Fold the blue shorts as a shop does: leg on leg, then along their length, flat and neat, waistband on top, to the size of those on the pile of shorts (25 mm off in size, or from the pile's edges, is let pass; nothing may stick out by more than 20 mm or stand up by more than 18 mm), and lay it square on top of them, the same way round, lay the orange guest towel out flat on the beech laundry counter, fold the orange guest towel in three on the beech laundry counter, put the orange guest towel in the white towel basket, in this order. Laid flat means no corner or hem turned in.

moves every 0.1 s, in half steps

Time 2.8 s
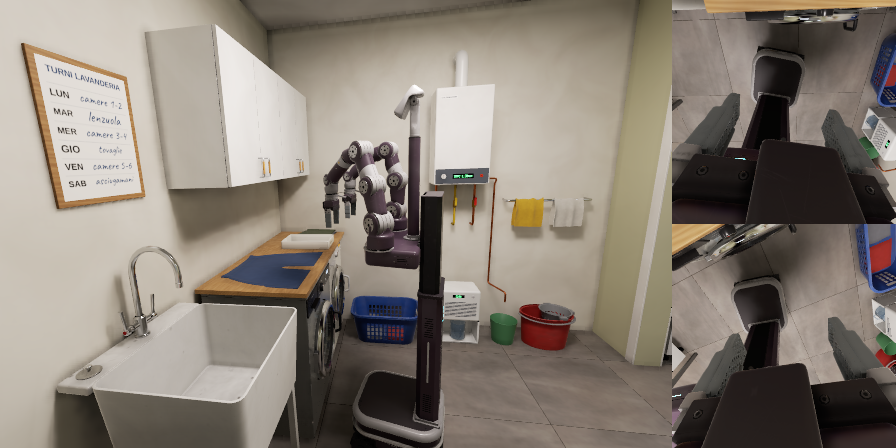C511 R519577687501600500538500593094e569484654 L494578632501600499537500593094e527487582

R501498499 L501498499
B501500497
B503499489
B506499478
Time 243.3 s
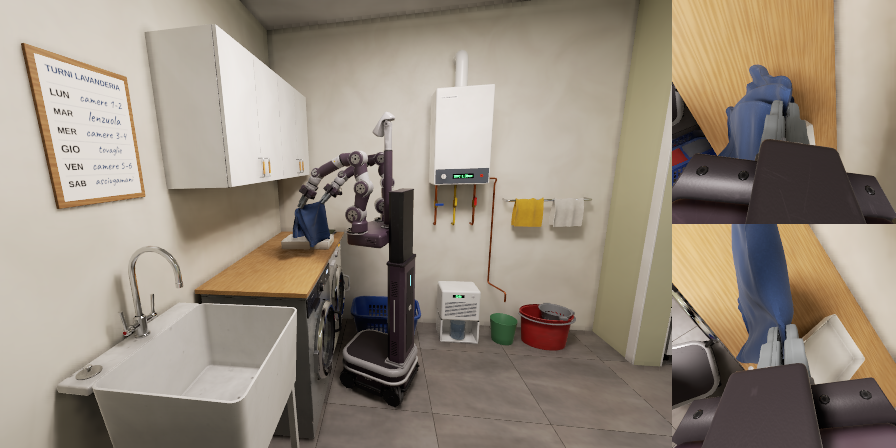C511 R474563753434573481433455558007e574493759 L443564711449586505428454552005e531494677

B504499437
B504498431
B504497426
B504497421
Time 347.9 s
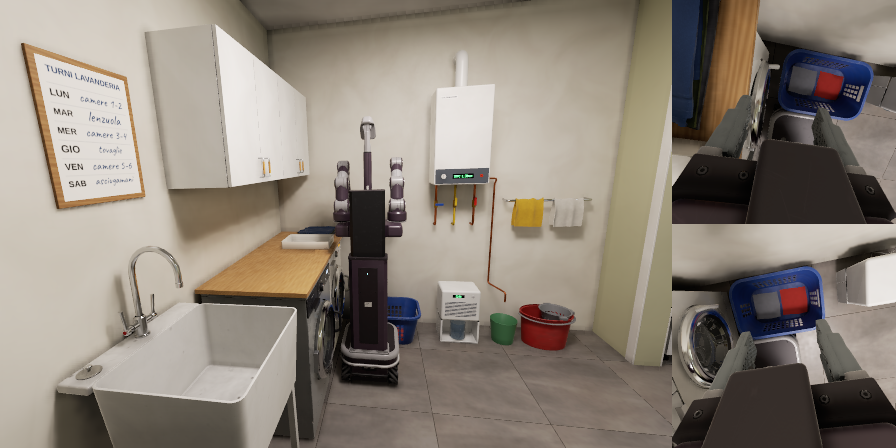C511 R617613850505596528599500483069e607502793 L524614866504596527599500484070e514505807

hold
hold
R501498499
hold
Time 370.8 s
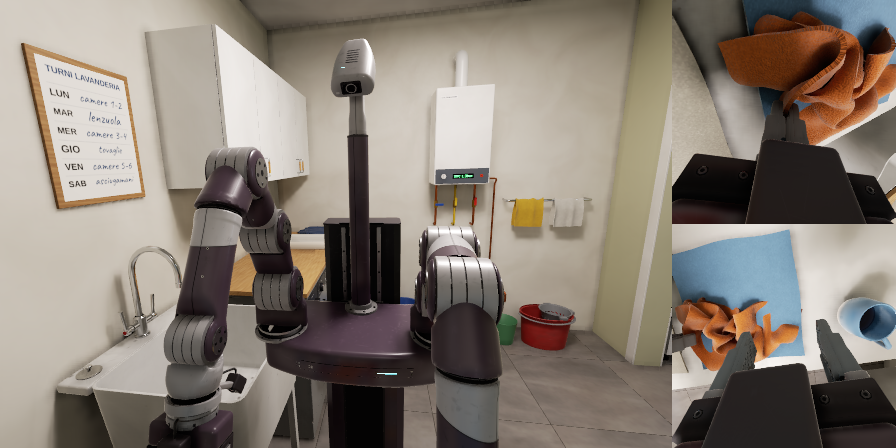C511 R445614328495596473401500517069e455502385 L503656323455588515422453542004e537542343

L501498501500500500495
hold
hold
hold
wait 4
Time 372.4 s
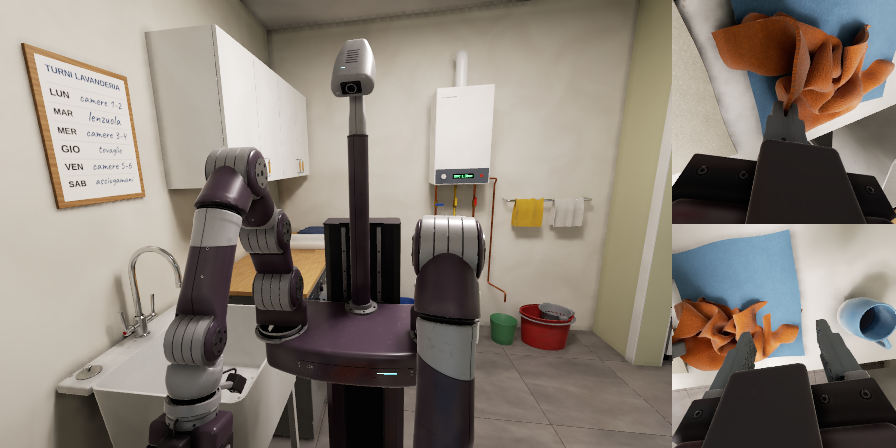C511 R445614327495596473401500517069e455502385 L502643324464593508419465547003e535530350

L494448510492508491500
L494442510492508491500
L492438512492508491500
L491436510491508489500
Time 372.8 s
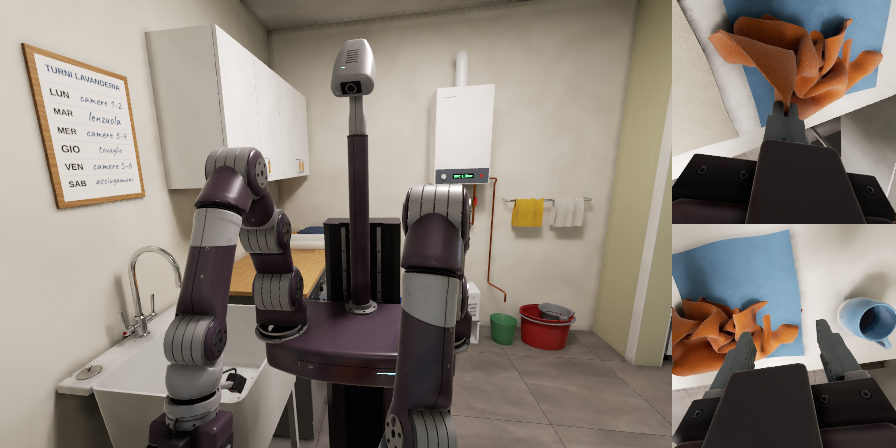C511 R445614328495596473401500517069e455502385 L501631326470595503420473553003e534519358

L489438512491508489500
L489438512492508491500
L492444512494508489500
L494448510492508488500
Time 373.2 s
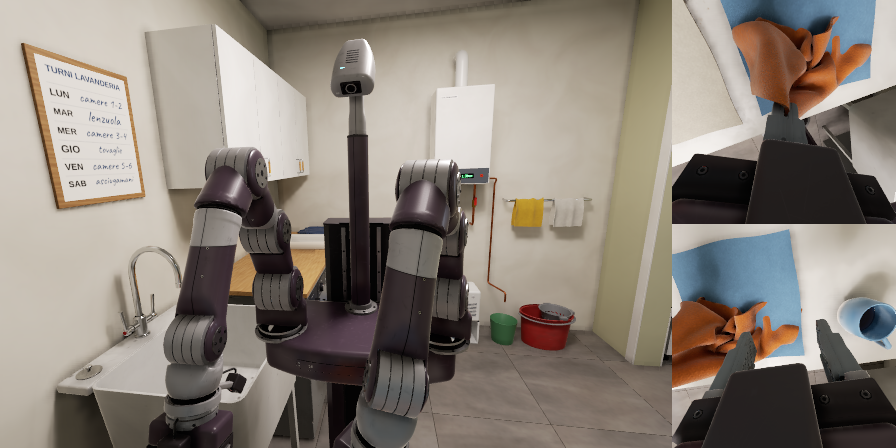C511 R445614328495596473401500517069e455502385 L499620328477597500421481558003e533510366

L493456507491508489500
L496464507492508491500
L499478504
hold
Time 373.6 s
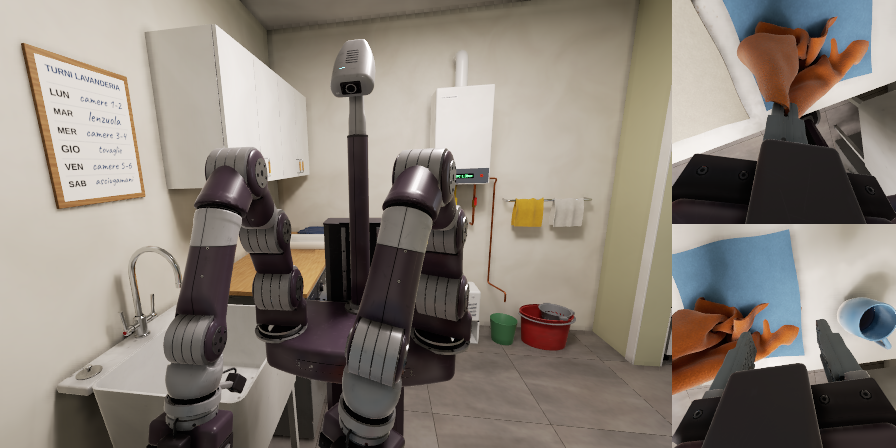C511 R445614328495596473401500517069e455502385 L498613329483598496423489563003e533506372

hold
hold
hold
L500498503499500499500
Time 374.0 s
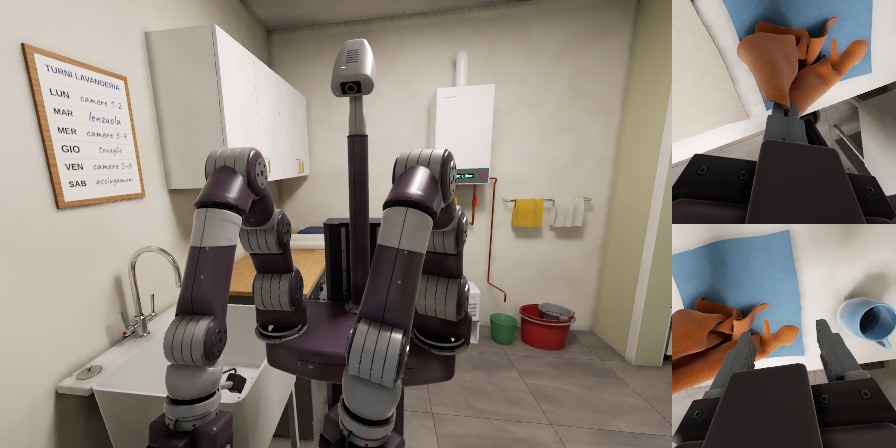C511 R445614328495596473401500517069e455502385 L498613329483598496423489563003e533506372

hold
hold
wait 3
R501496501 L503496503
R500488503e500490500 L501488501e500488497
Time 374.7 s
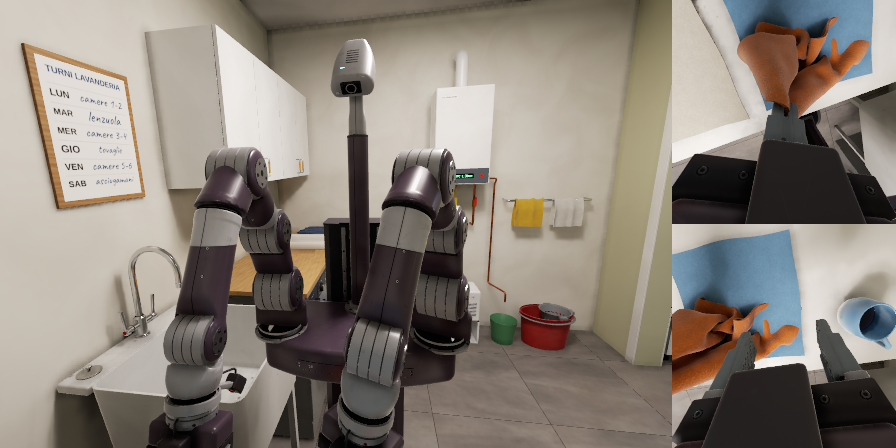C511 R445613328495596473401500517069e455502385 L498613329483598496423490563003e533506372

R500478503e499478499 L501478501e500478497
R501466501e500468497 L501468501e500466497
R503458503e500460500 L501458501e500460500
R501446501e502454504 L501446501e503452503
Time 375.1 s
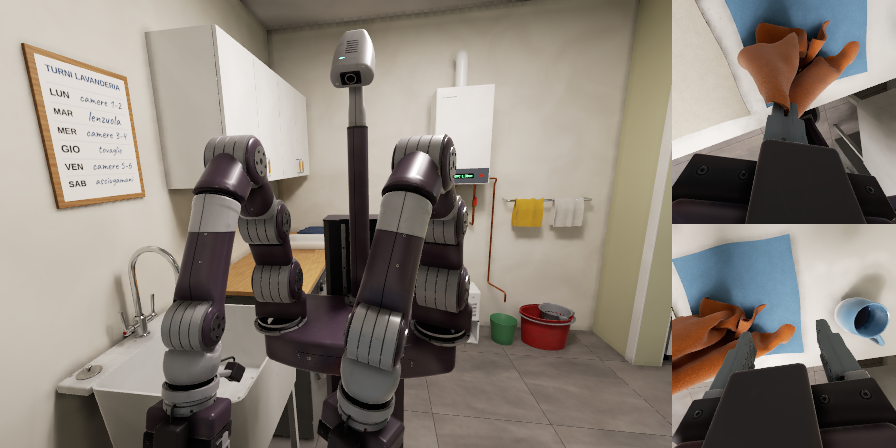C511 R445607327495596473401500517069e455496385 L498607329483598496423490563003e533500372

R500444503e500452506 L500442503e503450505
R500448503e500454503 L502448504e503452503
R500452503e500456500 L501452501e501456501
R501456501e500458497 L501456501e500458497
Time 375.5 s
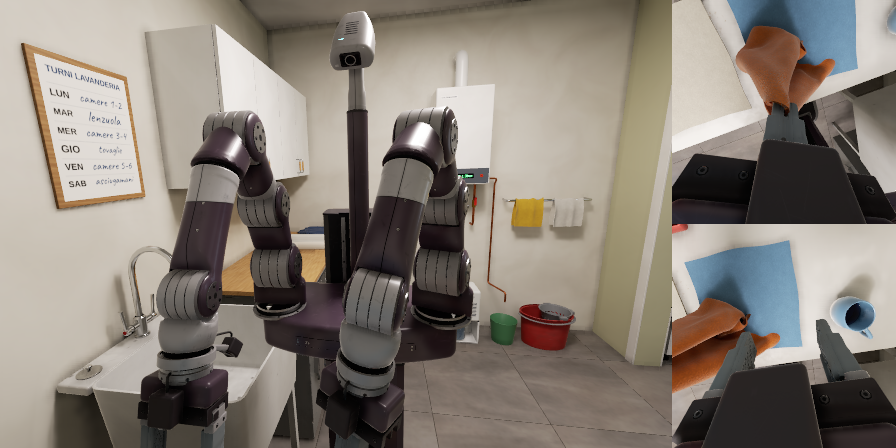C511 R445596328495596473401500517069e455486386 L498596329483598496423490563003e533490373

R501456501e500458497 L501456501e499456499
R501456501e500458497 L501456501e500456500
R501452501e500456500 L501452501e500456500
R502456504e500458497 L500456503e500456500
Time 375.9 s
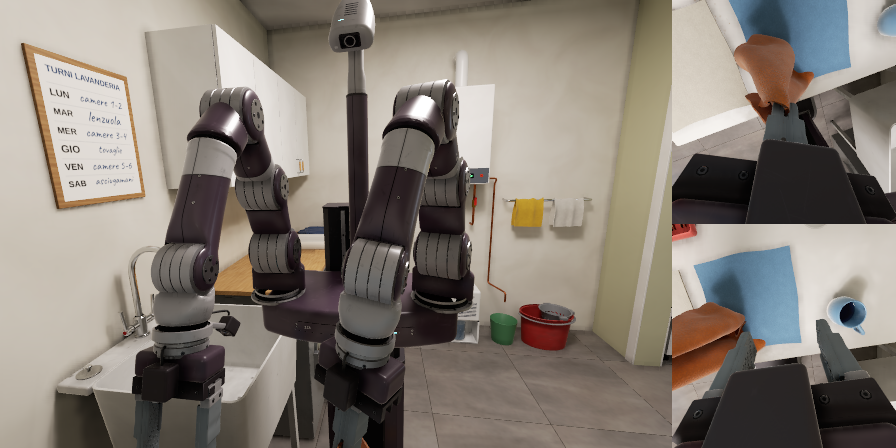C511 R445587327495596473401500517069e455477386 L498587329483598496423490563003e534481373

R502456504e500458497 L500456503e499456499
R501456501e500456497 L501454501e500456500
R501454501e500456497 L501454501e500454500
R501452501e500456500 L501454501e500454500
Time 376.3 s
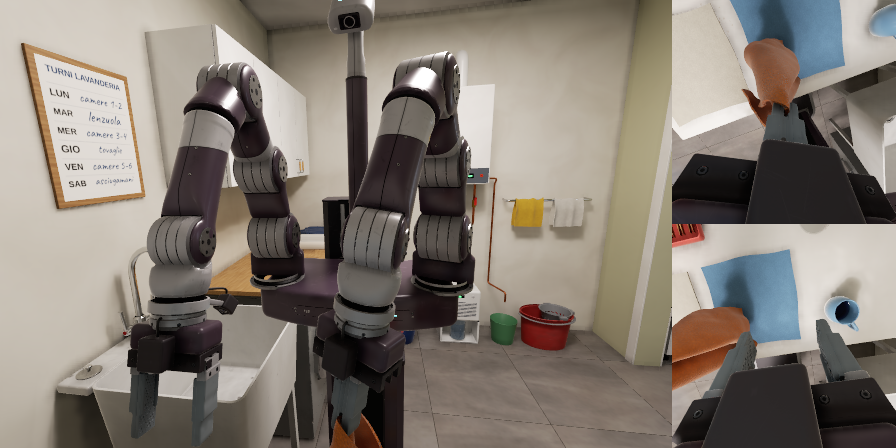C511 R445578328495596473401500517069e455468386 L498578329483598496423490563003e533472373

R500454503e500458500 L502456504e500456500
R500456503e499458499 L502456504e500456500
R500456503e500456497 L501454501e500456500
R501454501e501456499 L501452501e500456500
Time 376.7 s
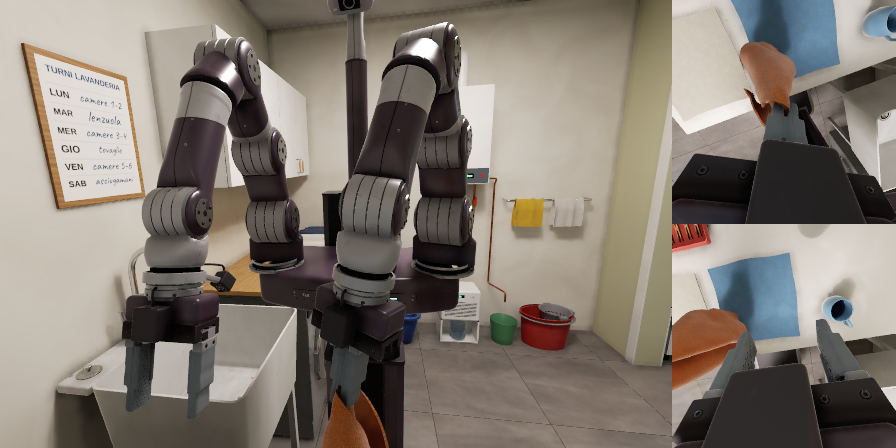C511 R445569328495596473401500517069e455459386 L498569329483598496423490563003e533462373

R501456501e500456497 L501454501e500456500
R503462503e498460493 L501464501e497460495
R503474503e498468490 L501474501e495468493
R501486501 Le498482496
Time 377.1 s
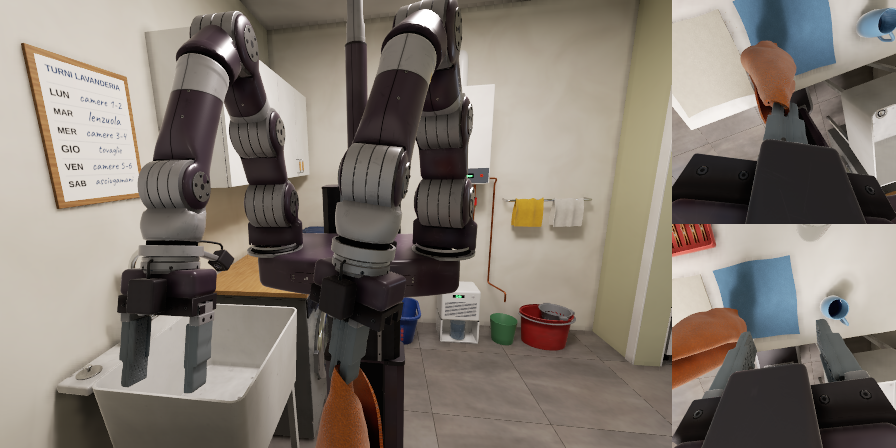C511 R445562328495596473401500517069e455450385 L498561329483598496423490563003e533454372

L502494504
R500496503
hold
L501496501
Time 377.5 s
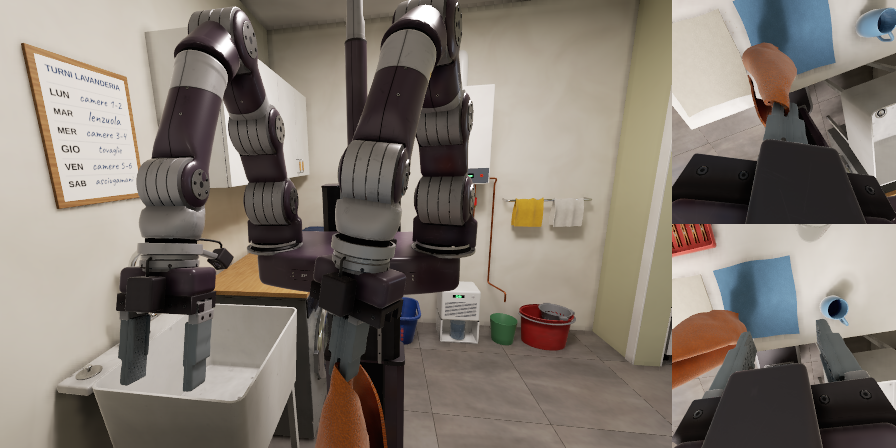C511 R445561328495596473401500517069e455450385 L498561329483598496423490563003e533454372

hold
hold
hold
hold
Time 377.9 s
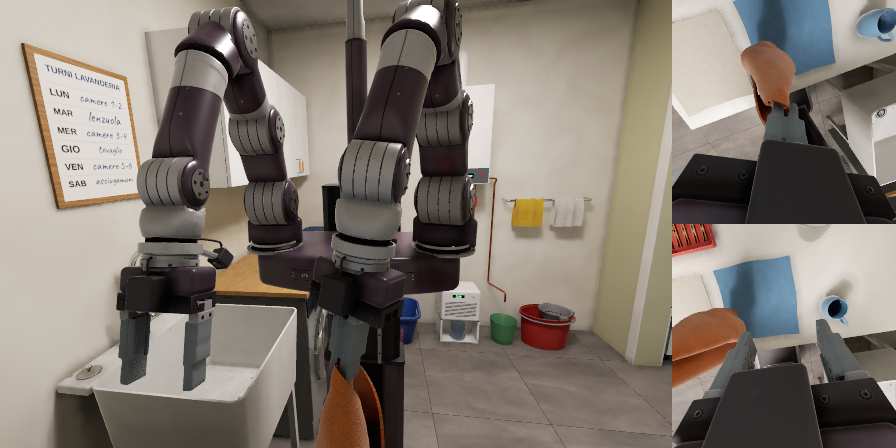C511 R445561328495596473401500517069e455450385 L498561329483598496423490563003e533454372

hold
hold
hold
hold
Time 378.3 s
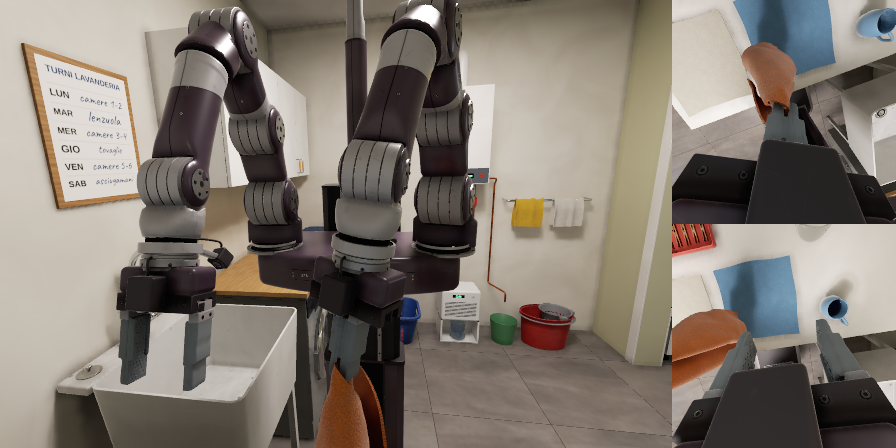C511 R445561328495596473401500517069e455450385 L498561329483598496423490563003e533454372

hold
hold
hold
hold
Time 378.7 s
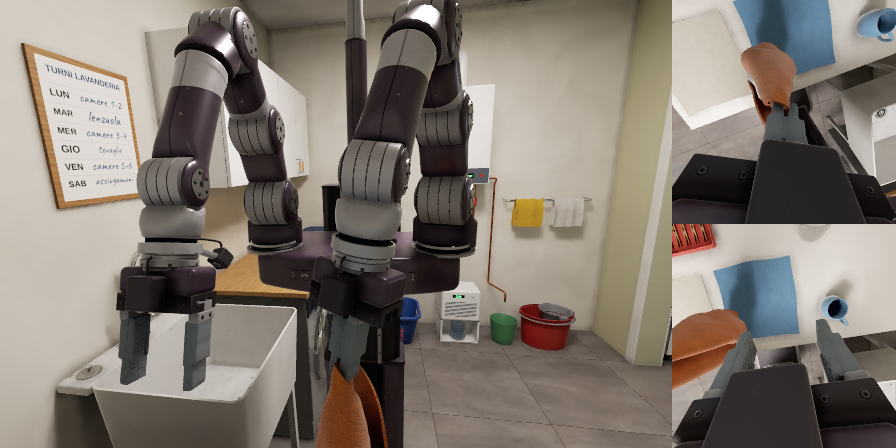C511 R445561328495596473401500517069e455450385 L498561329483598496423490563003e533454372

hold
hold
hold
B498500500
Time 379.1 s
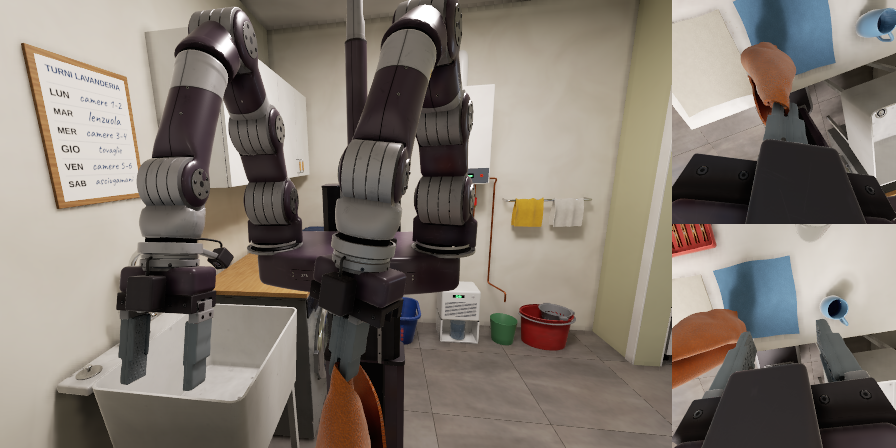C511 R445561328495596473401500517069e455450385 L498561329483598496423490563003e533454372

B492501500
B482502500
B470504500
B459505500
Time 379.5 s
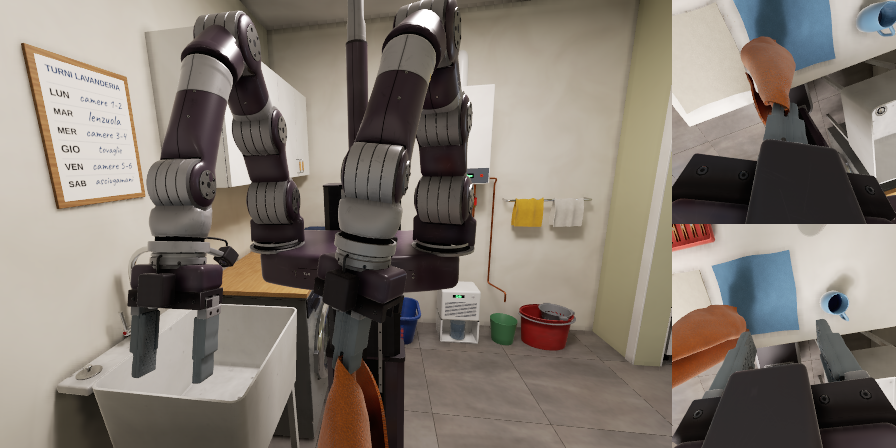C511 R446562333495596473401500517069e457449392 L499561334483599496423489563003e535453379

B450506501
B441507501
B436508501
B434508500
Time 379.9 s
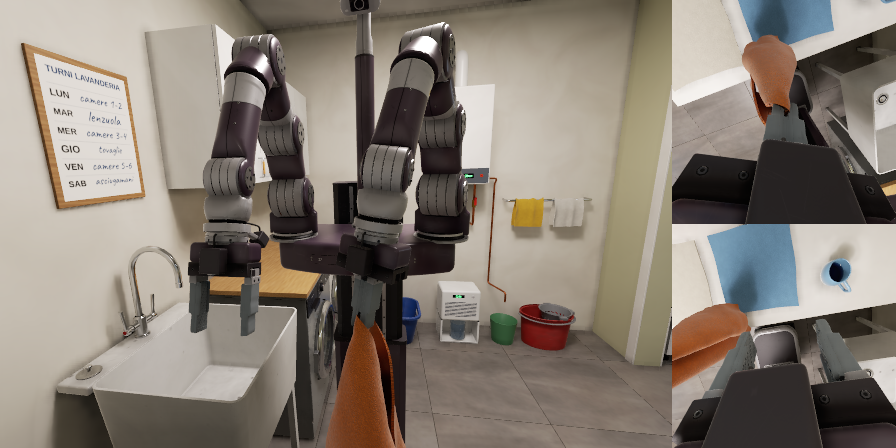C511 R453561354495596473401500517069e464449414 L506561355483598496423490563003e542453401

B432509500
B432509500
B434508501
B439507501
